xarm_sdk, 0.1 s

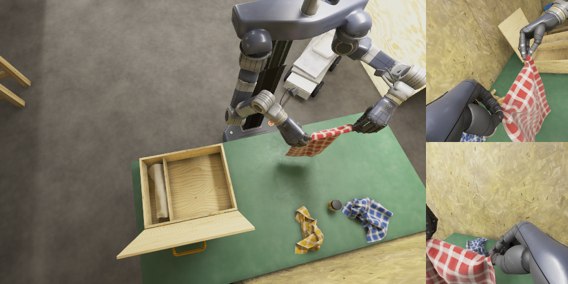R 443 -86 1222, 18 71 -69, 97 0 26, 0, tips 14 45 124, 22 53 126, 2 48 125, -13 47 122, -27 48 109. L 442 122 1233, -2 -26 -96, -69 70 -18, 0, tips 16 -46 121, 17 -58 126, 4 -58 125, -13 -52 122, -27 -54 109. Base. Camera 710 -538 2060, -38 9 -92, 24 97 0
right.set_servo_cartesian([442.5, -85.7, 1222.3, 159.3, -42.9, 104.5])
right.set_gripper_position(0)
right.move_thumb(13.7, 45.3, 123.8)
right.move_index(21.7, 53.0, 126.3)
right.move_middle(2.0, 48.1, 125.5)
right.move_ring(-12.7, 47.0, 121.9)
right.move_little(-27.2, 48.5, 109.1)
left.set_servo_cartesian([442.4, 122.1, 1232.7, -169.7, -11.5, -137.5])
left.set_gripper_position(0)
left.move_thumb(16.2, -46.2, 121.4)
left.move_index(16.7, -58.5, 125.5)
left.move_middle(4.2, -57.9, 125.3)
left.move_ring(-12.7, -52.4, 122.0)
left.move_little(-27.1, -54.2, 109.5)
base.move(0.0, 0.0, 0.0)

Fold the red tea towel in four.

right.set_servo_cartesian([442.5, -85.8, 1222.2, 159.3, -42.9, 104.5])
right.move_thumb(19.6, 77.6, 105.3)
right.move_index(18.9, 30.0, 115.1)
right.move_middle(4.6, 38.1, 120.0)
right.move_little(-27.2, 48.4, 109.1)
left.set_servo_cartesian([442.5, 122.1, 1232.7, -169.7, -11.5, -137.5])
left.move_thumb(19.5, -70.8, 107.5)
left.move_index(19.7, -38.9, 117.2)
left.move_middle(4.9, -49.1, 120.4)
left.move_ring(-12.7, -53.2, 122.0)
left.move_little(-27.0, -54.2, 109.5)
base.move(0.0, -0.2, 0.0)
